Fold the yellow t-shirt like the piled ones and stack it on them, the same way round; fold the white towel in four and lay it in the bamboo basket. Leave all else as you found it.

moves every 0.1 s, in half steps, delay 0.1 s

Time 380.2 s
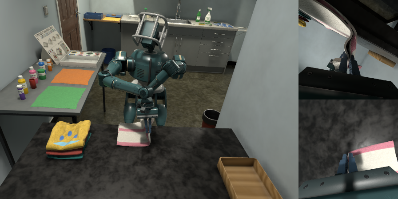C532 R509680447513592463401513498006e442635511 L505687492502517402598519506008e540614522

R473490498500498490500 L480492501501506469500e496502501
R471492498500500490500 L481494498501506469500e493500504
R471498498502500489500 L481498498501506469500e491502504
R473504498502500489500 L479500499501506469500e496510499
R473508498500500490500 L481504498501504469500e499518494
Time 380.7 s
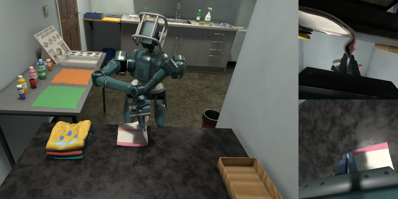C532 R503678446521591463402521498006e434636513 L501685491502518402600494501008e539614523

R475510499500500492500 L483504498501504469500e499518494
R477510499500500492500 L484506500501506469500e494510499
R479512499500500490500 L484506500503506469500e494508499
R479512499500500490500 L484506500503506469500e496508499
R479510499500500490500 L485506499504506470500e496510499
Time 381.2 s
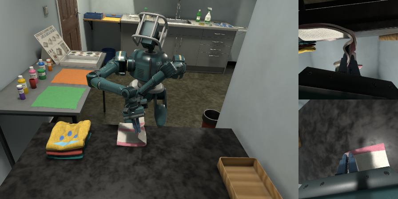C532 R496681446529588463405530498006e425640516 L496687491503518402594467496008e538618522

R481510498502500489500 L485508499504506470500e496510499
R481510498502500489500 L485506499504506470500e498510498
R483512498500500490500 L487506499503506469500e494506501
R481512498500500492500 L489508498503506469500e498508498
R483510498500500492500 L487508499505506470500e498510498
